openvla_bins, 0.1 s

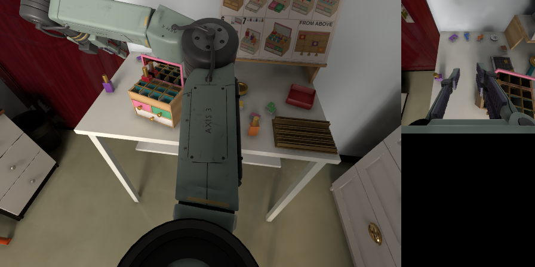R -278 -275 642, 18 -6 98, 98 12 -17, 35. Base. Camera 542, 0 -64 -77

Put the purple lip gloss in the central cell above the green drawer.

120 130 137 126 118 118 75 128 128 128
